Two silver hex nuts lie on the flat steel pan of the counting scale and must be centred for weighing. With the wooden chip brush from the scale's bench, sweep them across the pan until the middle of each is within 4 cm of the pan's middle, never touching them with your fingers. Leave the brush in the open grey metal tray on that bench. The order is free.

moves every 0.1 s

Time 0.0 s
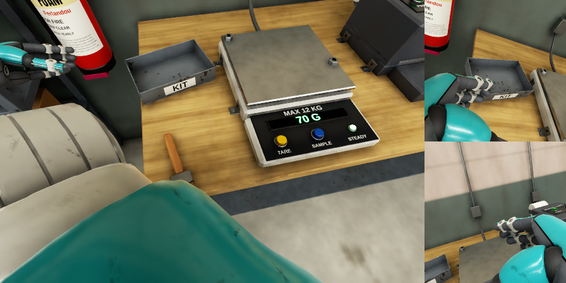C561 R559530275423533555550477583063t510492581i514569582m503570583r492570580l481569568e568565209 L448544309589534531542467416063t510508581i514431582m503430583r492430580l481431568e438571257 E542560

R500500499 L500500499
E502490
E506468
R499499498 E511443
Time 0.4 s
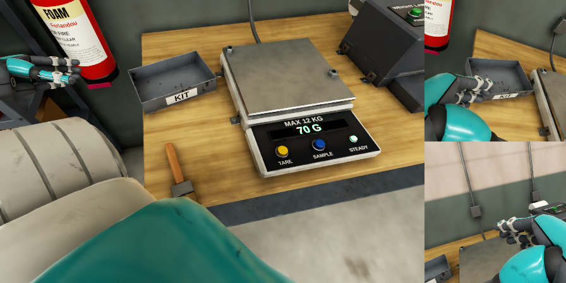C557 R560531273424533556551477583063t510492581i514569582m503570583r492570580l481569568e568567207 L449546309589534530541467415063t510508581i514431582m503430583r492430580l481431568e438573257 E543556

L499499498 E513432
E511443
hold
hold
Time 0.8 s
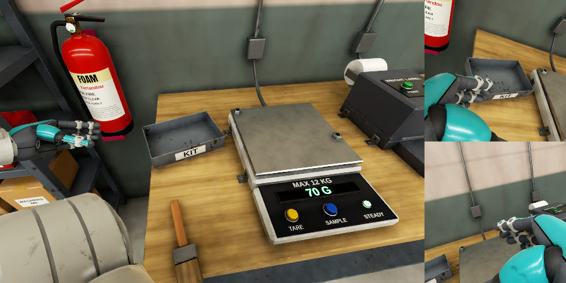C544 R561535267427533559555477580063t510492581i514569582m503570583r492570580l481569568e567571201 L453550307590534526537467413063t510508581i514431582m503430583r492430580l481431568e439577256 E546543

hold
hold
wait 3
L500500500501502501500t500488501i500512501m500512500r500512500l500509504
L501500500503504503500e497498496
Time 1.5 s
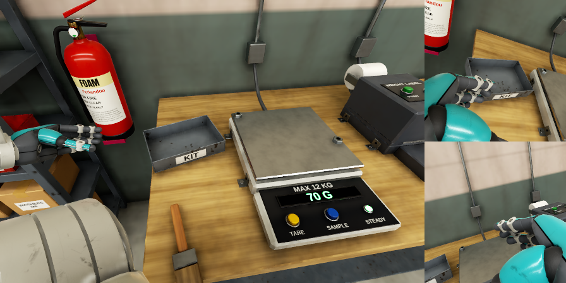C543 R561535267427533559555477580063t510492581i514569582m503570583r492570580l481569568e567571201 L453550307590535525537467413061t510505582i514434583m503433583r492433581l481433569e439577256 E546542

L502501499505507505500t500488500i500511500m500512500r500511500l500509503e496496493
L502502499506510507500t500496500i500500499m500500499r500504500l500504501
L503503499508513508500t501482497i500508499m500505499r500503500l500503501
L504503500509515509500t500493500i500502500m500502500r500502500e496497501
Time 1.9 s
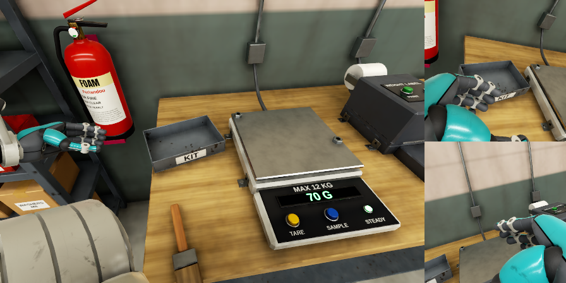C543 R561536267427533559555477580063t510492581i514569582m503570583r492570580l481569568e567571201 L454551307590541516526478406038t510491582i514444583m503443582r492443580l481442572e438576256 E546542

L504503500509515510500t501483496i500510499m500507499e493494497
L504503499509515510500t499508500i500498500m500501500
L504503499509515509500
L504503499509514510500m500498501
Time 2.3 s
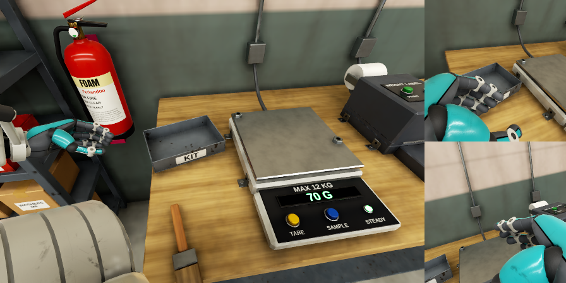C543 R561536267427533559555477580063t510492581i514569582m503570583r492570580l481569568e567571201 L456553307585553502507494400031t510488581i514447583m503447582r492445580l481443573e436575256 E546542

L504503499509514510500t500505501
L505503499509515510500
L505502499509515509500
L504503499509515509500e493493501
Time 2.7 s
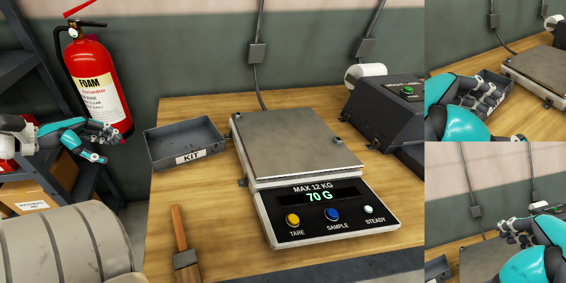C543 R561536267427533559555477580063t510492581i514569582m503570583r492570580l481569568e567571201 L458555307576565493485506401038t510493582i514445583m503445583r492445580l481443573e436574259 E546542

L504503499509514510500e492492500
L505503499509514510500
L505503499509515510500
L505503499509515510500
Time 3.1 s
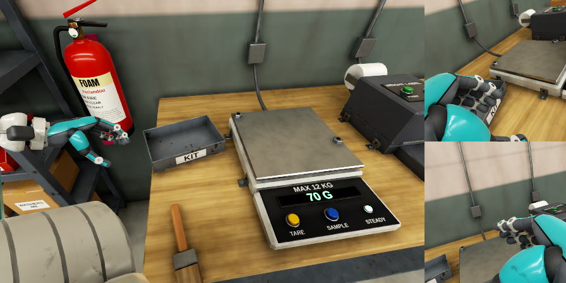C543 R561535267427533559555477580063t510492581i514569582m503570583r492570580l481569568e567571201 L460557307563577487463515408038t510493582i514445583m503445583r492445580l481443573e433571260 E546542

L505503499509514509500e493492502
L505503498509514509500e492490500
L504503498509515510500
L505503498509515510500
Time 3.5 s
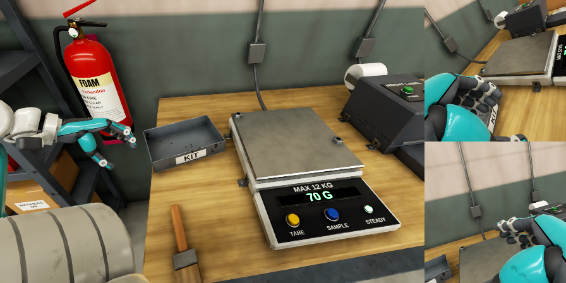C543 R561535267427533559555477580063t510492581i514569582m503570583r492570580l481569568e567571201 L461559307548586486442519421038t510493582i514445583m503445583r492445580l481443573e431568261 E546542

L505503498509514509500
L505503498509514509500
L505503498509515510500
L505503498509515510500e493489503
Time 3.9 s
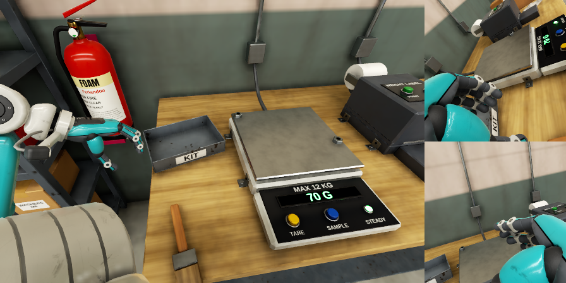C543 R561536267427533559555477580063t510492581i514569582m503570583r492570580l481569568e567571201 L463560307533594489424519438038t510493582i514445583m503445583r492445580l481443573e430567264 E546542

L505503498509515510500e492489502
L505503497509514510500e495493504
L505503498508513509500
L504503498507512508500
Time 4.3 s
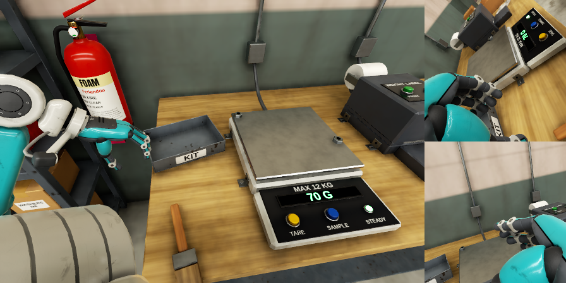C543 R561535267427533559555477580063t510492581i514569582m503570583r492570580l481569568e567571201 L465562307517598496410514458038t510493582i514445583m503445583r492445580l481443573e428564265 E546543

L503502498506509506500
L502501498504506503500
hold
hold
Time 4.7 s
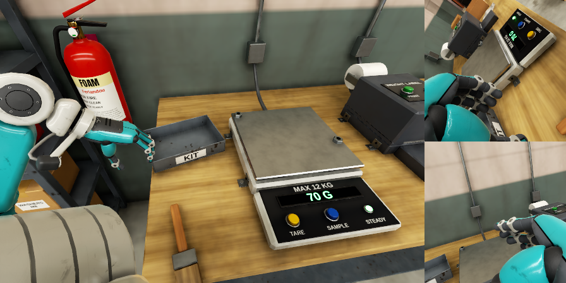C543 R561535267427533559555477580063t510492581i514569582m503570583r492570580l481569568e567571201 L466563307511599500406511467038t510493582i514445583m503445583r492445580l481443573e428563266 E546542

hold
L499499498500500501500
R500501499 L499501498
R500506499e503503495 L500506499e502507502
R500513499e505507492 L500512499e503516503
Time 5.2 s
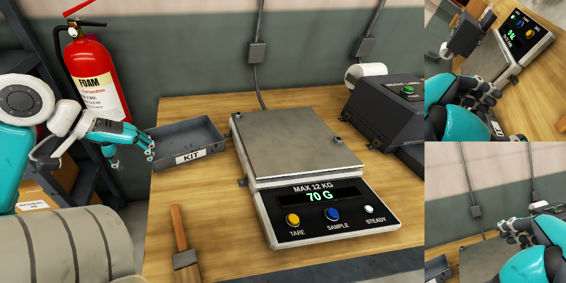C543 R561536267427533560555477580063t510492581i514569582m503570583r492570580l481569568e567571200 L466563307510599500406510468038t510493582i514445583m503445583r492445580l481443573e428563266 E546542

R500519498e505513492 L500518499e503522503
R500523498e503518492 L500523499e504525501
R500527499e501520492 L500527499e504527499
R500524499e502519494 L500524498e503525500
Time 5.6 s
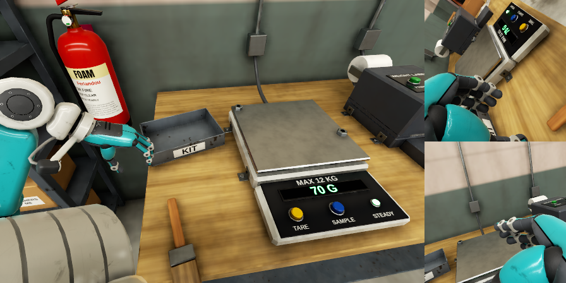C543 R561537267427533559555477580063t510492581i514569582m503570583r492570580l481569568e568569195 L465564306510599500406510467038t510493582i514445583m503445583r492445580l481443573e429565266 E546542

R500521498e503519497 L500521498e502522501
R500520498e503519498 L500520499e501522502
R499521499e503519498 L499520499e502522502
R499520499e503519498 L499520499e502522502
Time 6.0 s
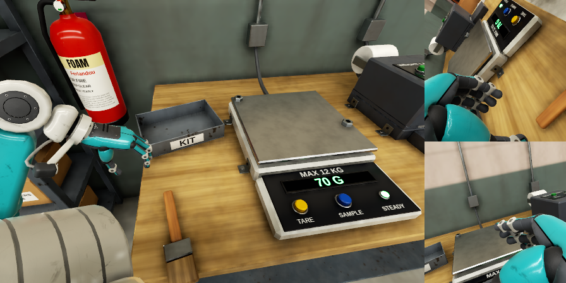C543 R560537266427533559555477580063t510492581i514569582m503570583r492570580l481569568e568569193 L464564305510599500406510467038t510493582i514445583m503445583r492445580l481443573e429567266 E546542

R500521498e502519498 L500521499e502522501
R500521498e502519498 L500521499e502522501
R500520499e503518498 L499520498e502521501
R499519499e504517498 L499519498e501521502
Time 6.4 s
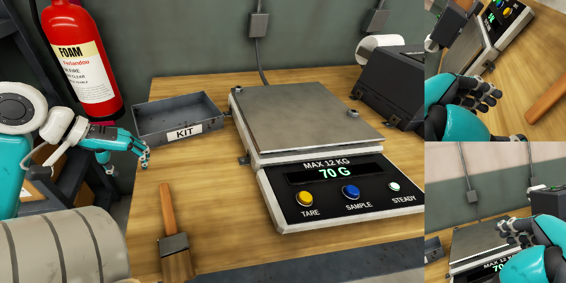C543 R559537265427533559555477580063t510492581i514569582m503570583r492570580l481569568e568567191 L463565304510599500406510467038t510493582i514445583m503445583r492445580l481443573e429566265 E546542

R499520498e503518498 L500520499e502522502
R499519498e504518498 L500518499e502521503
R499514499e506515500 L500513499e500518505
Re505507500 L499507499e500511504
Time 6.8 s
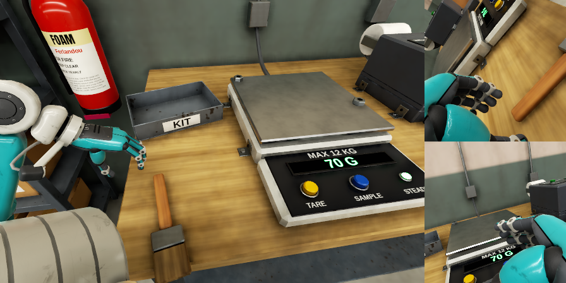C543 R558536264427533559555477580063t510492581i514569582m503570583r492570580l481569568e569565189 L462563303510599500406510468038t510493582i514445583m503445583r492445580l481443573e429566265 E546543

L499502499
hold
R500501498
hold
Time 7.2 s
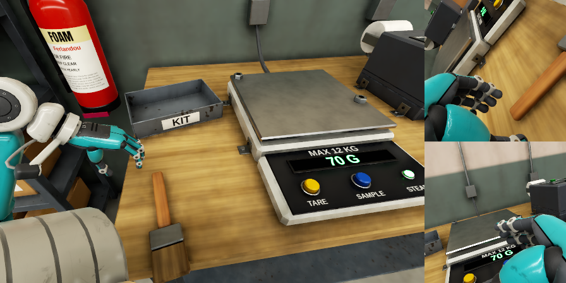C543 R558535264427533559555477580063t510492581i514569582m503570583r492570580l481569568e569565189 L462562303510599500406510467038t510493582i514445583m503445583r492445580l481443573e429566265 E546542

hold
L501501499499500500500
L504503500497500500500e497496500
L509507502493501500500e494492501
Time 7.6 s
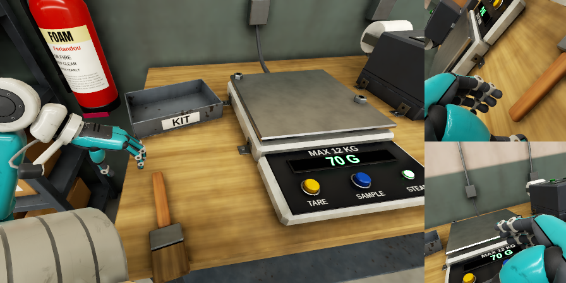C543 R558535264427533559555477580063t510492581i514569582m503570583r492570580l481569568e569565189 L463563303510599499406509467038t510493582i514445583m503445583r492445580l481443573e428565265 E546542

L513512503489501499500e495490506
L517516505485501499500
L520519506483502500500
L518521505486501500500
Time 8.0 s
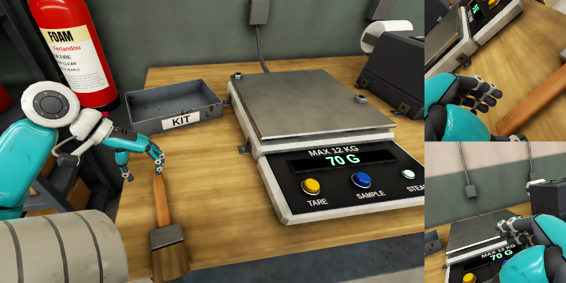C543 R558535264427533559555477580063t510492581i514569582m503570583r492570580l481569568e569565189 L470569305511597477405503468037t510493582i514445583m503445583r492445580l481443573e427562269 E546542

L512522503491500500500
L505519500
L501515499499501500500
L500511499
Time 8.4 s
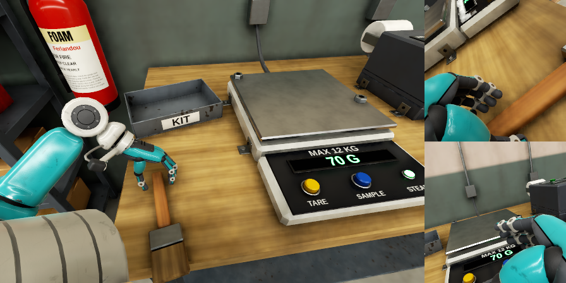C543 R558535264427533559555477580063t510492581i514569582m503570583r492570580l481569568e569565189 L473578306510595469405500469037t510493582i514445583m503445583r492445580l481443573e428563270 E546542

L500507499
L500503499
hold
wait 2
L499500499t500495500i500505500m500505500r499505501l500504500
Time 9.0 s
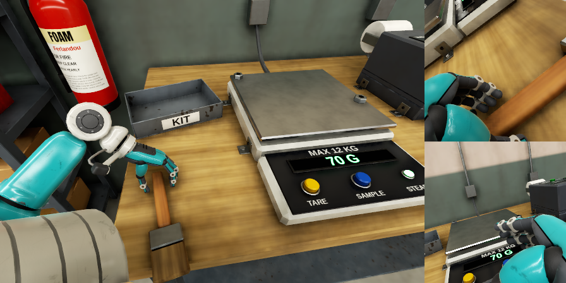C543 R558535264427533559555477580063t510492581i514569582m503570583r492570580l481569568e569565189 L473579306511595470405501469037t510493582i514445583m503445583r492445580l481443573e428563270 E546542

hold
Li500505500m500505500
Lt500495500i500505500m500505500r500505500l500503499
Lt500495500i500505500m500505500
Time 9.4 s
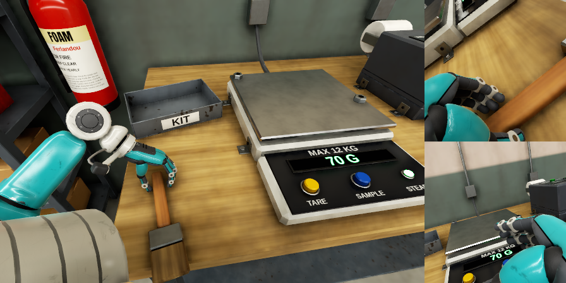C543 R558535264427533559555477580063t510492581i514569582m503570583r492570580l481569568e569565189 L473579306511595470405501469027t510488582i514451583m503451583r492446581l482448573e428563270 E546542

Lt500495500i500505500m500505500l500504500
L499500498t500494500i500505500m500505500r499505500l500506500
Lt500499500i500505500m500501500
Lt501493498i500502499m500501499r499512500l500507500
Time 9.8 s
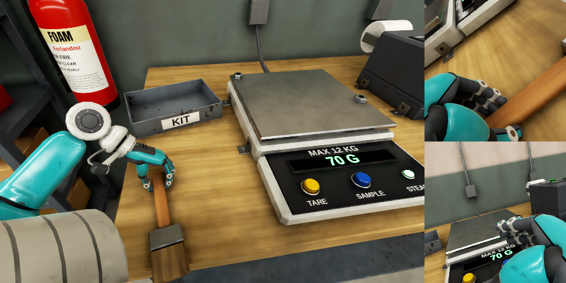C543 R558535264427533559555477580063t510492581i514569582m503570583r492570580l481569568e569565189 L473579306511595469405501469019t510485583i514456583m503456583r492449581l482455572e428563270 E546542

Lt501485495i500505498m500503498
Lt502478492i500509497m500505498r500508500
Lt501479492i499511496m500506498r500501501l501502500
L499500499i499512496m500507498r501500500
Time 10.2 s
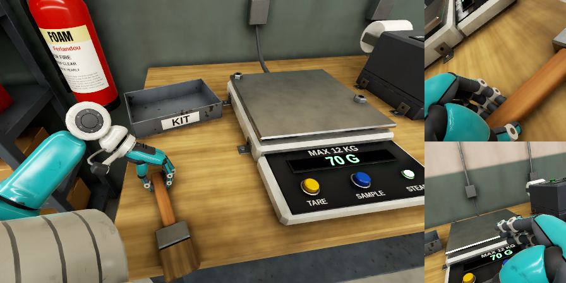C543 R558535264427533559555477580063t510492581i514569582m503570583r492570580l481569568e569565189 L473579306510595469405501469017t511482582i514455583m502456582r492456581l481458572e428563270 E546542

L499496499l501502499
L501489500499500499500t499481493
L509480503498499495500t498487496i500509498m501504499r500504499l501501500
L518474507497498491500l500499500
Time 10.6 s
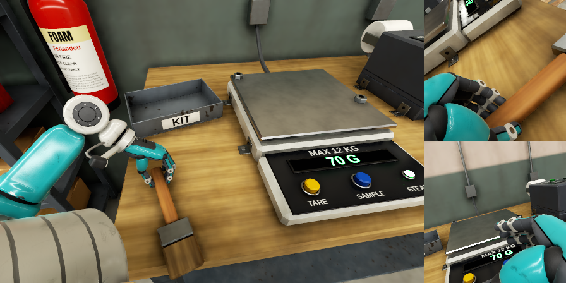C543 R558535264427533559555477580063t510492581i514569582m503570583r492570580l481569568e569565189 L475575307513594468405503468017t511483582i513455583m502456583r492456581l482458572e428562272 E546542

L527475512496497487500r500503499
L533480515494496484500t499484494
L536483516493496482500t499481494i500510497r500502499l500501500
L536483516494496482500t500480493i500511496m500505498l500501500
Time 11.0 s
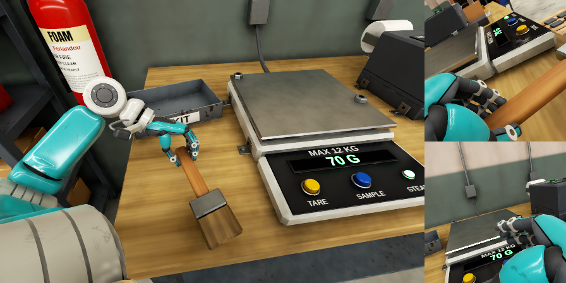C543 R558535264427533559555477580063t510492581i514569582m503570583r492570580l481569568e569565189 L489566313535586462409520463017t510483582i513456583m503456583r492457580l482457572e432561281 E546542

L536483516494496482500
L537484515494495482500e513495520
L539483514493494483500
L540482513491493484500
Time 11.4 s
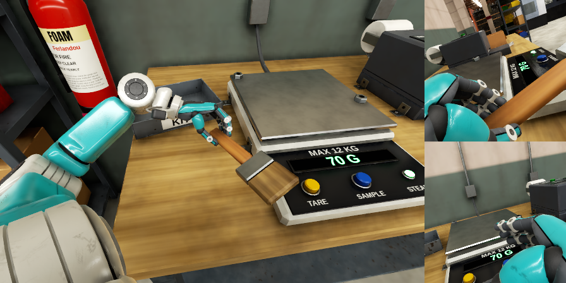C543 R558535264427533559555477580063t510492581i514569582m503570583r492570580l481569568e569564189 L505558320557570458420538454017t510483582i513456583m502456582r492457580l482458572e438559290 E546542

L541481511489492487500
L541481508487490490500
L539481504486489494500
L536481501485489497500
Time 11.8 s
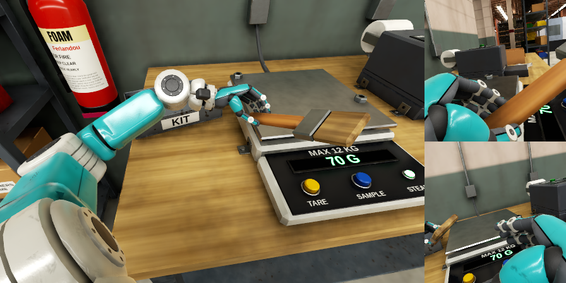C543 R558535263427533559555477580063t510492581i514569582m503570583r492570580l481569568e569564188 L523550324573553456433539437017t510483582i513456583m502456582r492457580l481458572e445555298 E546542

L533482498485489500500
L530484496485489502500
L527485495485489503500
L525486495484489504500t498486496i501507498m500503499r500501500
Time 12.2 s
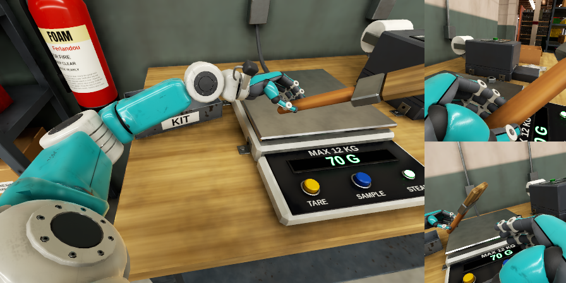C543 R558535263427533559555477580063t510492581i514569582m503570583r492570580l481569568e569564188 L536543324579545457444522420017t510483582i513456583m502456582r492457580l482458572e452550304 E546542

L524487495483489504500
L523489496483490504500
L521491496483490503500
L520492497483491503500
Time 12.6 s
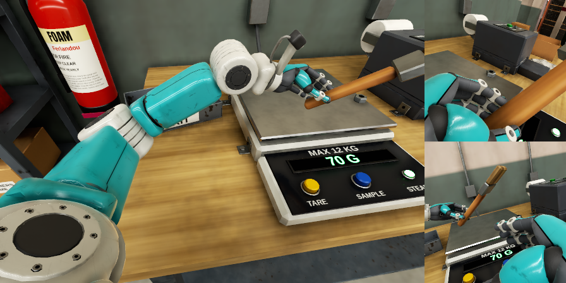C543 R558535263427533559555477580063t510492581i514569582m503570583r492570580l481569568e569564188 L546539323583539459456498410018t509484582i514456583m502456582r492456581l481457572e463550307 E546542

L519494497483492502500
L518495497482492502500
L518497498482492502500
L517498498482492501500t500485495
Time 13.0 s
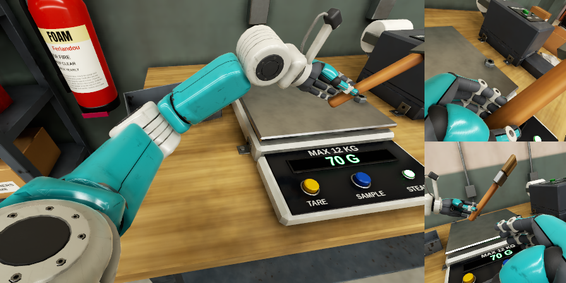C543 R557535263427533559555477580063t510492581i514569582m503570583r492570580l481569568e569564188 L553537322586532460466477409018t509484582i514456583m502456582r492456581l481457572e474549308 E546542

L516499499483492500500
L515500499483493500500
L515501499482493500500
L514501499482493500500
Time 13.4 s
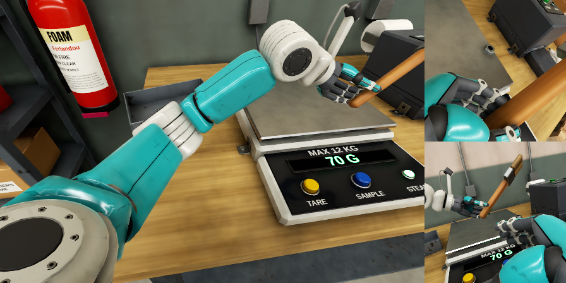C543 R557535263427533559555477580063t510492581i514569582m503570583r492570580l481569568e569564188 L561536322590523462476453415018t509484582i514456583m502456582r492456581l481457572e482549307 E546542

L514502500482493499500
L513503500482493499500
L512503500482493498500
L512503500482493498500
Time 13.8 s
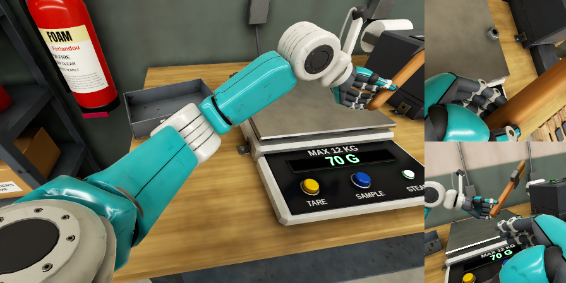C543 R557535263427533559555477580063t510492581i514569582m503570583r492570580l481569568e569564188 L567537323594512467484432428018t509484582i514456583m502456582r492456581l481457572e489549305 E546542

L512504501482493498500
L512504501483493498500
L512504500482493498500t500485496l500501500
L512505500482494498500
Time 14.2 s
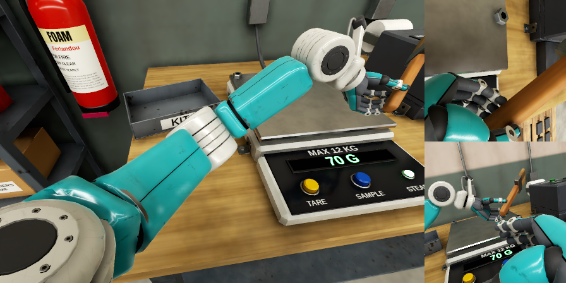C543 R557535263427533559555477580063t510492581i514569582m503570583r492570580l481569568e569564188 L574539324597501476488414450018t510483582i514456583m502456582r492456581l481457572e495549303 E546542

L511505500482494498500t500486496
L511504500482493498500t500484495i499509497r500502499
L512504500482493498500t500482494i499510497l500502500
L512504500483493498500t500480493i500511497m501504499
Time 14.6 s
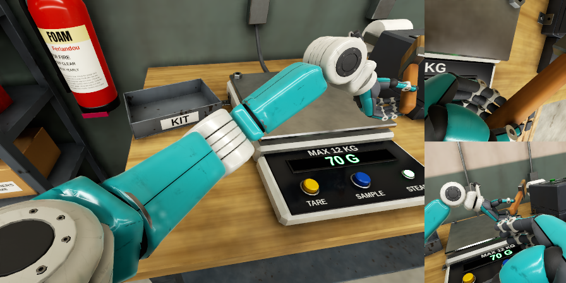C543 R557535263427533559555477580063t510492581i514569582m503570583r492570580l481569568e569564188 L579541325599493487490404474017t510483582i513456583m502456582r492457580l481458572e500548300 E546542

L511504500483493498500
L511504500482494498500l501502500
L510503500483494498500i499511496
L509503499485494498500
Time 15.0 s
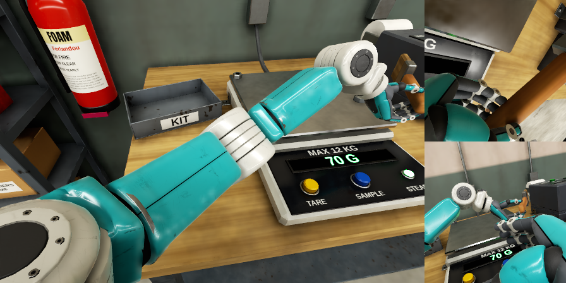C543 R557535263427533559555477580063t510492581i514569582m503570583r492570580l481569568e568564188 L585543326599488499488401498017t510483582i514456583m503456583r492457580l481459572e506545297 E546542

L505502499490496499500
L502501499494498499500
L499500499497499500500t498484495i501510497r500501500
Lt497487496i501508498m500503499
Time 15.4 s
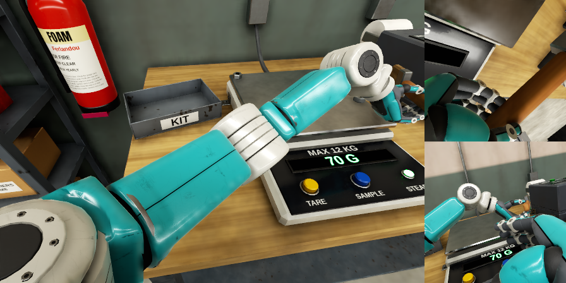C543 R557535263427533559555477580063t510492581i514569582m503570583r492570580l481569568e568564188 L587544326599487504487401508017t510483582i513456582m503456583r492457580l481459572e508542295 E546542

L497499498
hold
L497500498t498486496
L497502498500499499500
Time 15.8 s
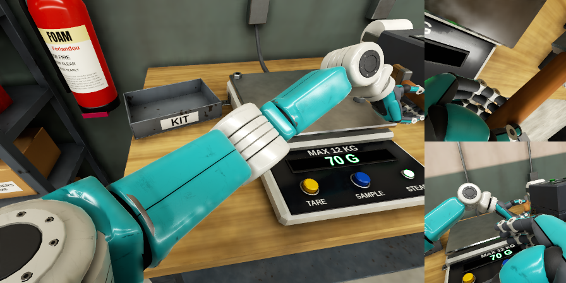C543 R557535263427533559555477580063t510492581i514569582m503570583r492570580l481569568e568564188 L587544326599487504487401509018t510484582i514456583m503456583r492457580l481459573e508542295 E546542

L497506499
L497513499500497500500
L495518499499496501500
L489516501500497501500
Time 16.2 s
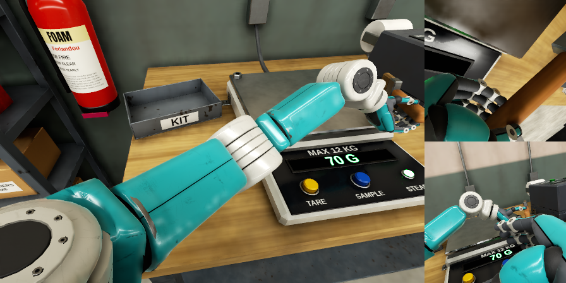C543 R557535263427533559555477580063t510492581i514569582m503570583r492570580l481569568e568564188 L587550326599488509487401509018t510484582i514456583m503456583r492457580l481459573e507547295 E546542

L482509504500498502500
L476503505501496506500
L473499506503494510500
L473497506503493513500e486496511
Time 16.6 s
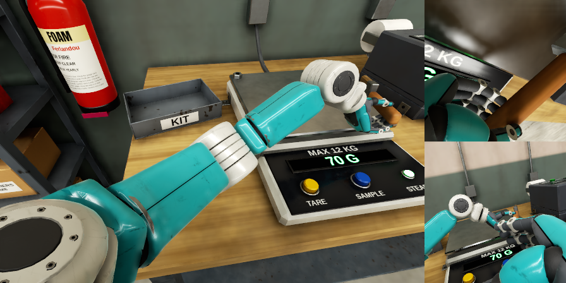C543 R557535263427533559555477580063t510492581i514569582m503570583r492570580l481569568e569564188 L578552329599498515497400505018t510484582i514456583m503456583r492457580l482459573e501552298 E546542

L473497506503493514500e489493510
L474496505503494514500e496498503
L474497505502494514500e503503497
L475497504501493513500e505503496
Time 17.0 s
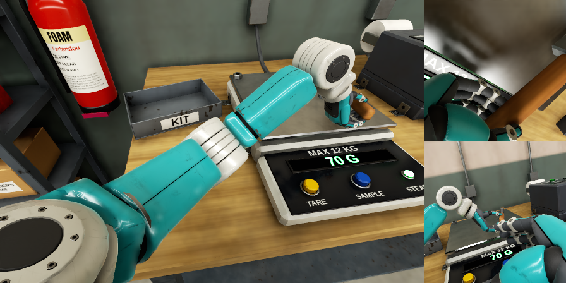C543 R557535263427533559555477580063t510492581i514569582m503570583r492570580l481569568e569565188 L567551332595518524518402503018t510484582i514456583m503456583r492457580l482459573e498552300 E546542

L478497502501494512500t497485495r501501500l500501499e504501497
L484498501501496508500t497486496m500502500e503499499
L491498501500498505500e503497499
L497494500
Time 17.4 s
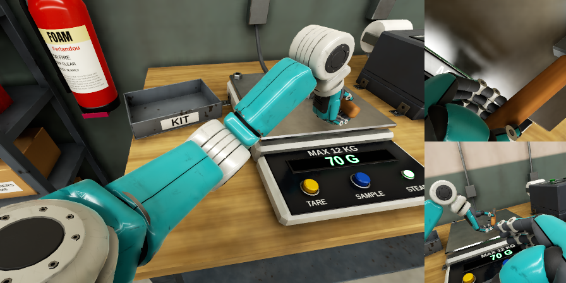C543 R557535263427533559555477580063t510492581i514569582m503570583r492570580l481569568e569565188 L562551333592528529528404504018t510484582i514456583m503456583r493457581l481459572e499552300 E546542

L501489499501500501500
L501481501502501504500
L497477505503502507500
L487483509504504511500
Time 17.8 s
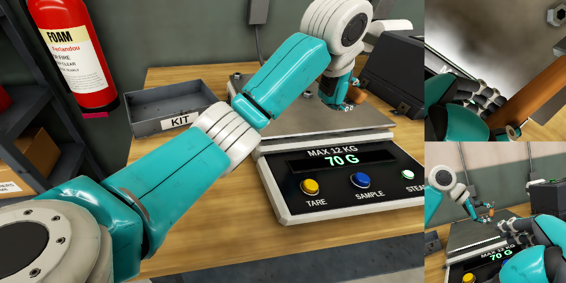C543 R557535263427533559555477580063t510492581i514569582m503570583r492570580l481569568e568565188 L561544334590534528535406500018t509484582i514456583m503456583r493457581l481459572e501545300 E546542

L478492511505506515500
L473496513506507517500
L473497514506507518500
L473498514506507518500
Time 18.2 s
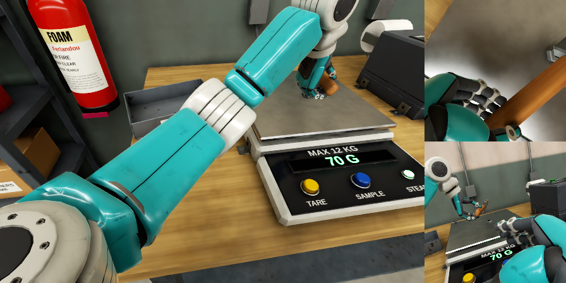C543 R557535263427533559555477580063t510492581i514569582m503570583r492570580l481569568e569565188 L551542340581554523557419489018t509484582i514456583m503456583r493457581l481459572e499538303 E546542

L473498513506507517500
L474498513506507517500
L474498513506506517500
L474498513506506518500
